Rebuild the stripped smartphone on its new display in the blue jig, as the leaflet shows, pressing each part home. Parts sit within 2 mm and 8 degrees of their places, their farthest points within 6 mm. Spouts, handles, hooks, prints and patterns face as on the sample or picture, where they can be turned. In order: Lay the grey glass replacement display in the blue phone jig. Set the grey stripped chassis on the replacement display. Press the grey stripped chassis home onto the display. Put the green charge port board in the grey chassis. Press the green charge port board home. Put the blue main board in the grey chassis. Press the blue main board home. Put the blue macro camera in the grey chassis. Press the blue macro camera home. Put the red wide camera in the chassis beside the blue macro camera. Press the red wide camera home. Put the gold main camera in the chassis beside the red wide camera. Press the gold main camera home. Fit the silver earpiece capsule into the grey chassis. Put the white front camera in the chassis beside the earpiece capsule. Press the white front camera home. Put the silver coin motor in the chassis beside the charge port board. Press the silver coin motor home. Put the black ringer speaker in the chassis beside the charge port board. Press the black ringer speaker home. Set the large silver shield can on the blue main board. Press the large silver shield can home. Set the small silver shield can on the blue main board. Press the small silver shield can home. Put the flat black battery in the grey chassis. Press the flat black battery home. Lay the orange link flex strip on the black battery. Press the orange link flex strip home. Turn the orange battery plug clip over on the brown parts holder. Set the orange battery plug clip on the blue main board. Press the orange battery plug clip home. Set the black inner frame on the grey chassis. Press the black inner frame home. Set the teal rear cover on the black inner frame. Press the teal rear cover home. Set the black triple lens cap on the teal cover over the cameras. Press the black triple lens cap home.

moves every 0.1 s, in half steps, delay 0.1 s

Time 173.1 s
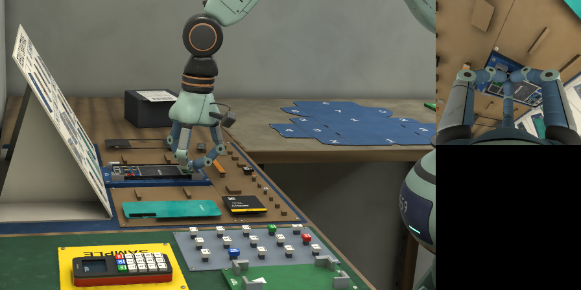C516 R489603577495600499403495478008t500488632i510506632m490506633e554479580

R397502507500500507500
R406502506500500507500
R418502505500500507500
R441502505499500506500
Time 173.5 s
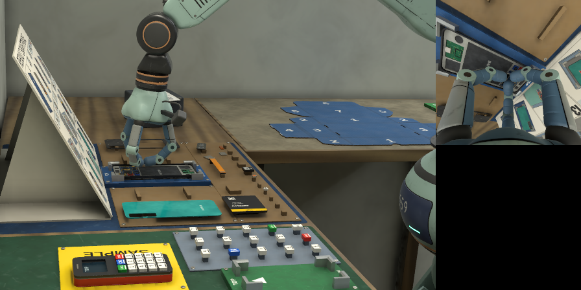C516 R464604579490600498403490478008t500488632i510506632m490506633e542495581

R465502501
R484500501
hold
Ri499499500m501499499
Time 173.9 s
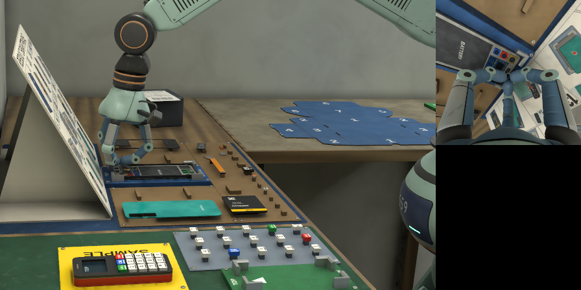C516 R457604579489599498403489478008t500488632i510506632m490506633e540498582

R500500500
hold
hold
hold
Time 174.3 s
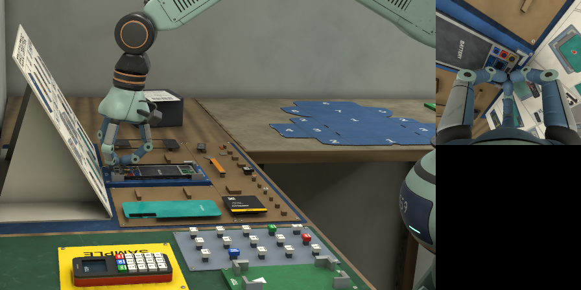C516 R457604579489599498403488478008t500488632i510506633m490506632e540498582

R499504498
R498508497498500501500
R499512498
R500512500
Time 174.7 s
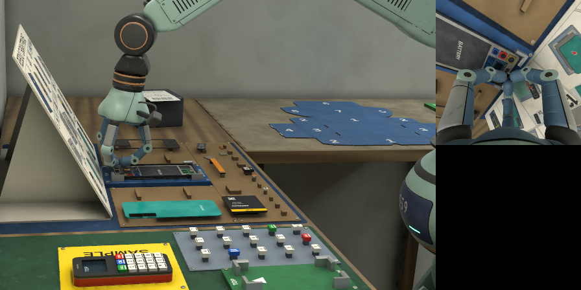C516 R457605579488599497403488478008t500488632i510506633m490506632e539499582

R500510500
R499506498
R500504500
R500502500
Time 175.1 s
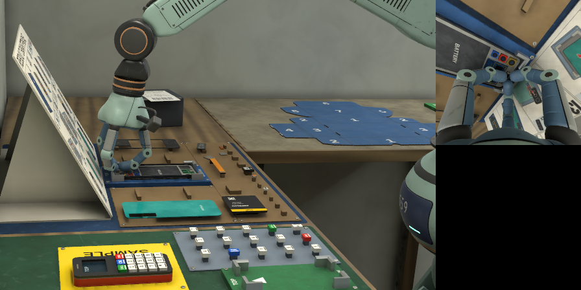C516 R457607579488599497403488478008t500488632i510506633m490506632e539500582

hold
hold
Rm501500500
Rt500500501i499500500m501500500
Rt500498500i502501500m498501500
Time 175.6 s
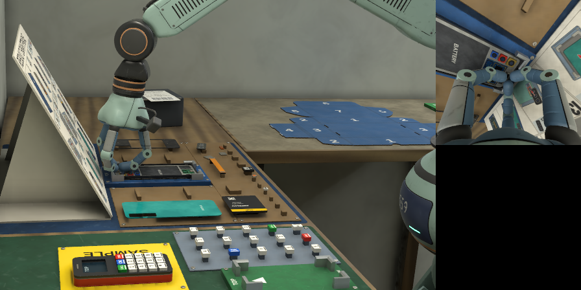C516 R457607579488599497403488478008t500488632i510506633m490506633e539500582

Rt500497500i503502500m497501500
hold
Ri502501500m498501500
hold
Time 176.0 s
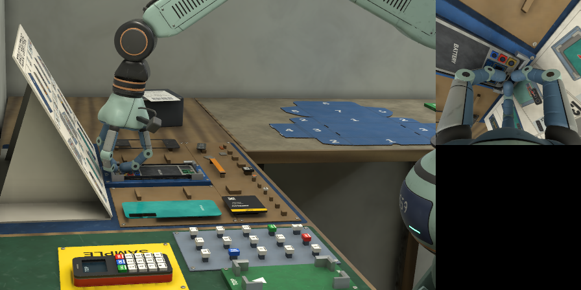C516 R457607579488599497403488478013t500486633i513507633m488507632e539500582

hold
R500480500t500494500i505503500m494504501
R500462500500498500500t500482500i515509500m481511501
R503464501499492498500t500480507i525514514m474515514
R506476501498484497500t500477514i522513514
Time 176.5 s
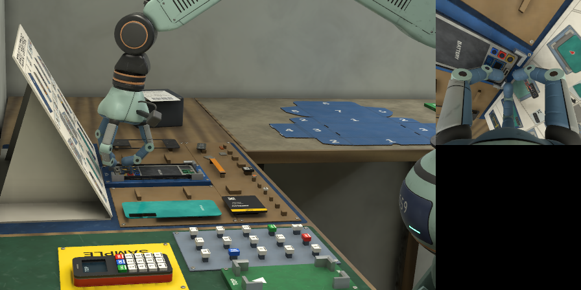C516 R457603579488599497403488478026t500479633i518510633m482511633e540498582

R512480504498464489500t500485512
R519482507497442485500
R524490508500426481500
R529496508502418477500
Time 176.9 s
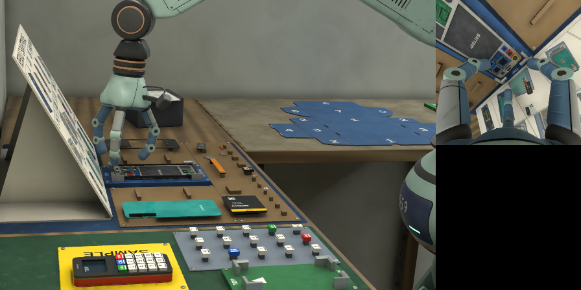C516 R460598580496600493412493453074t500457647i539523647m460523646e540497583

R528500506505418478500t500498500
R524502504505426482500
R520500501506442487500
R514500503505460490500
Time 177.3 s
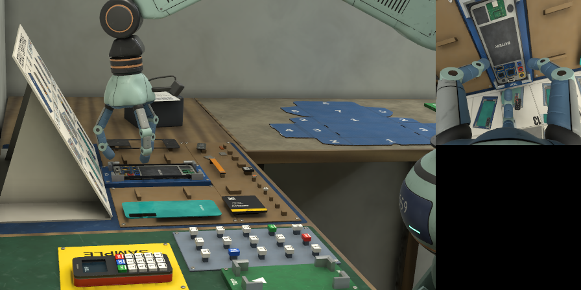C516 R466598581514599499454505411075t500455647i540523647m460523646e537502582

R506500501504480495500
hold
R500500500500500500500
hold
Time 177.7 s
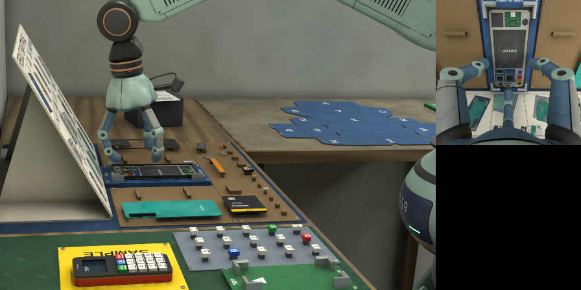C516 R468598581518598504472509405075t500455647i540523647m460523646e537503581

hold
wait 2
R494508499
R491516497
R492520498
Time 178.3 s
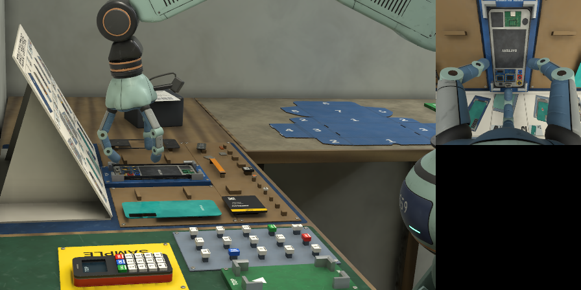C516 R467598581518598504472509405075t500455647i540523647m460523646e537504581

R496516500
R498510501501502502500
hold
R503502501500500500500
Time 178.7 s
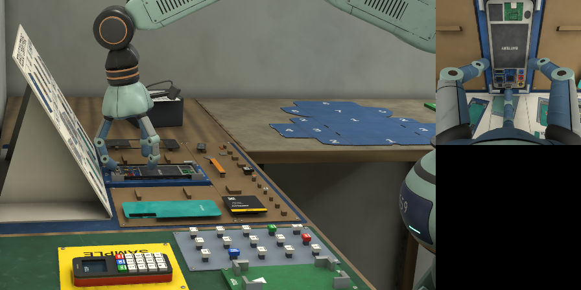C516 R466601581518598504471509405075t500455647i540523647m461523646e535506581

R504500500m500500501
R504502500
R503502501
R504504502
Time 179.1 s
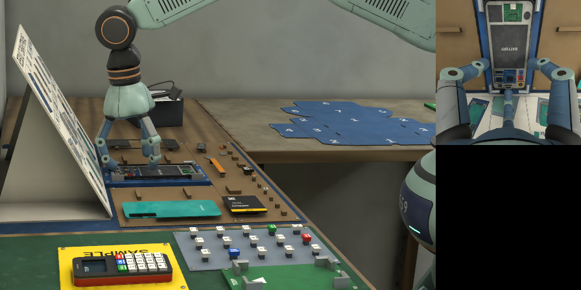C516 R467601581517598504471509405076t500454647i540523647m459523646e536505581

R506504501
R506504501
R506504501m503498500
hold
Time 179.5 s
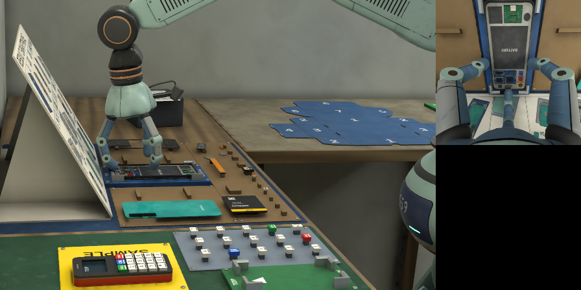C516 R467601581517598504471509405077t500454647i540523647m458524647e536504581

R503504501m504498500
R500502500m503498500
R498500501
R497498499m503498500
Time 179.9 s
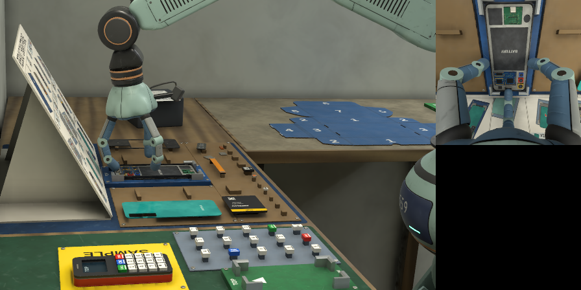C516 R468602581517598504471509405076t500454647i540523647m460523647e536505581

R497496499m503498500
R500490500
R502484499
R500488500m499500500
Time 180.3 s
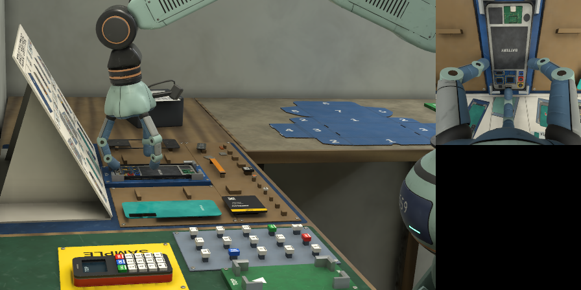C516 R467601581518598504471509405074t500454647i540523647m462522647e536505581

Rm498501500
hold
hold
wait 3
R504504502
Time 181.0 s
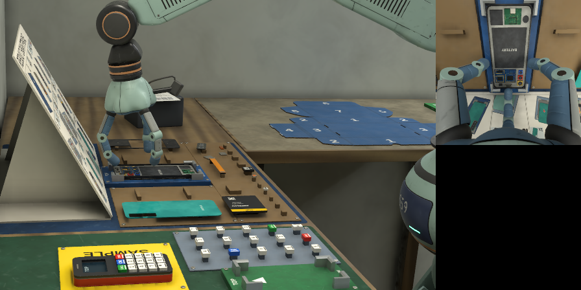C516 R467599581518598504471509405075t500454647i540523647m461522647e536504581

R507508503
R506508501
R502508499
R500508500
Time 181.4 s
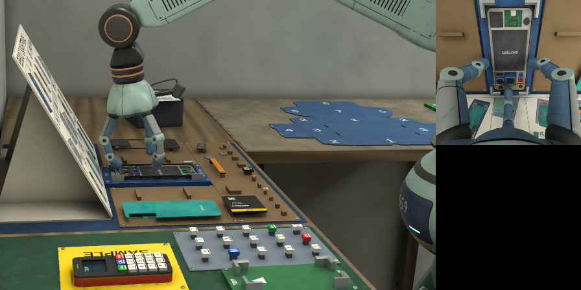C516 R468601582518598504471509405075t500454647i540523647m461522647e537504581

R500510500
R500516500
R503524501m499501500
R503528501
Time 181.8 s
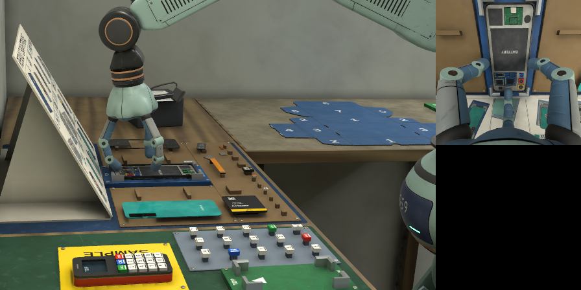C516 R468602582516599504471509405074t500454647i540523647m463521645e536504581

R506532501m497502502
R506532501
R506532501m495503505
R508530502m493504506
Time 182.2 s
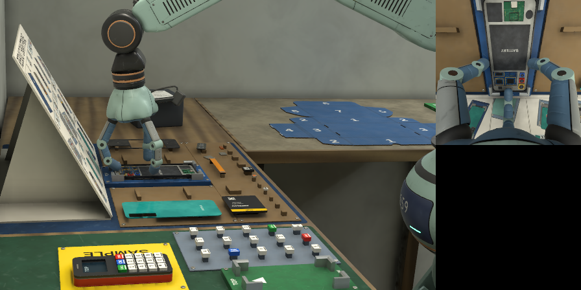C516 R467603582514599503471507405072t500454647i540523647m465520643e536504581

Rm491505506
R508518502m490506507
R508508502m489506507
R507498500m489506506
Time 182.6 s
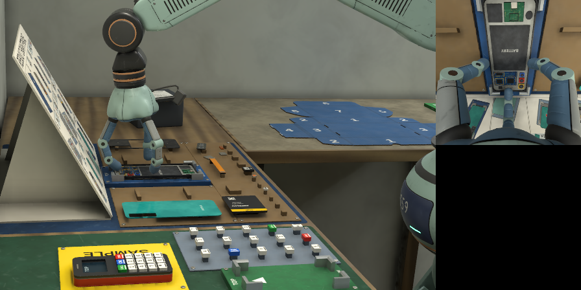C516 R468602582514599503471507405073t500454647i540523647m464521646e537503581

R504488500m489506504
R500480500m490506502
R500476500m496503499
Rm504498497
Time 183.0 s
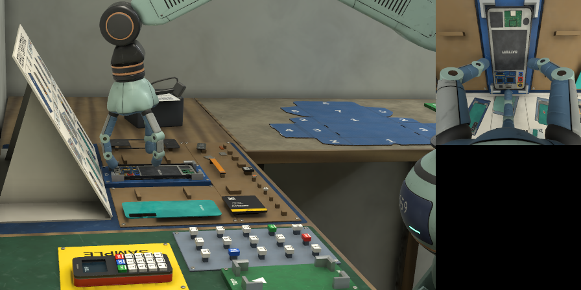C516 R468598582517598504471509405081t500454647i540523647m453527650e537502581

Rm507496497
R500500500
Rm503498499
hold
hold
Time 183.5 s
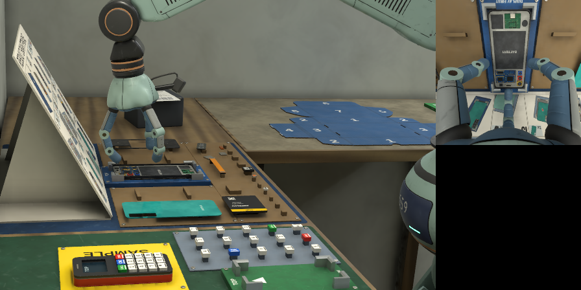C516 R468598582518598504471509405076t500454647i540523647m460523647e537502581

hold
R512500497501496502500t500508494i490494488m510494488
R529502493499492503500t500512489
R555502486498486504500t500512487i489494488m510494488
R579502478497480507500t500511491i491495494m509495494
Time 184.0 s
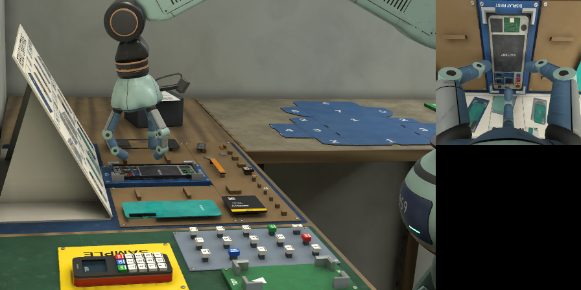C516 R471598581517599505474509404057t500462642i531518638m469518639e539498581

R593502474497476507500i491495497m510494497
R601504473497474507500i491495499m509495499
R602504474497474507500t500503500i489494500m511494500
R604504473497472507500t500505500i494496500m505497500
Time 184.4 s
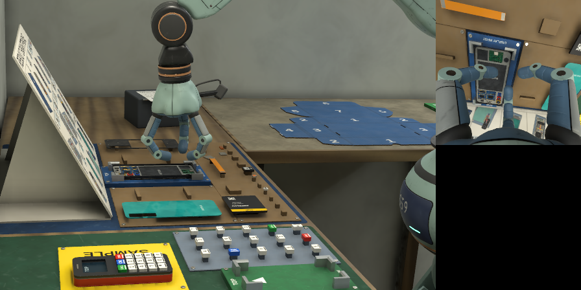C516 R490599576510599505490506401035t500473633i521512633m479512633e551482578

R604506473496474505500t500507500i495497500m505497500
R603506472494474506500t500503499i499499499m501499499
R597504473494476506500t500507496i490494493m511494493
R586504478495478503500t500504500i498499500m502499500
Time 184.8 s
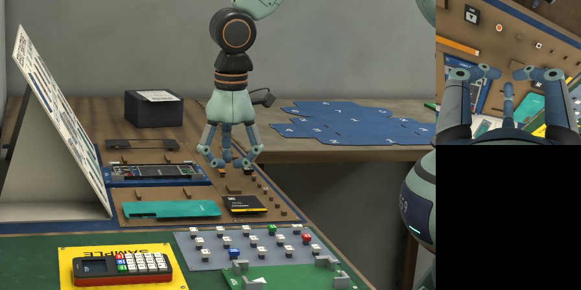C516 R515600569502600503513502401020t500479632i514508632m486508633e568467576

R561510484496484500500t500504501
R537516491497490499500t500503502
R517518496t500505497i494496496m506496496
R504516500t500513491i483490485m518490485
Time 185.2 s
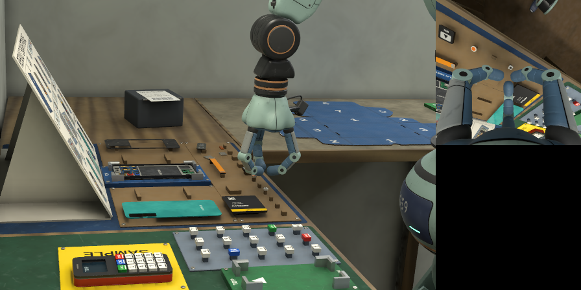C516 R527602566500600500524500403013t500484632i512507632m488507632e571465575

R500510500500500500500t500501501i502501501m498501501
Rm494504504
hold
hold
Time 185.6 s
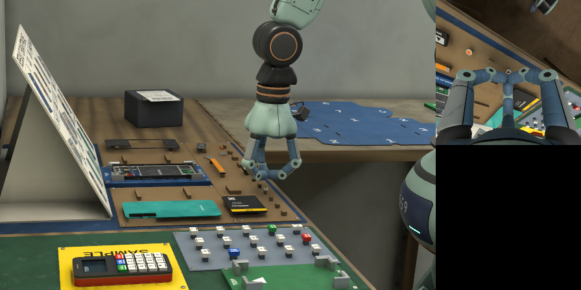C516 R527604566500600500524500403009t500487632i511506631m490506631e570466575

Rt500499500
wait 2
R500504500
R500510500502502499500
R499514498
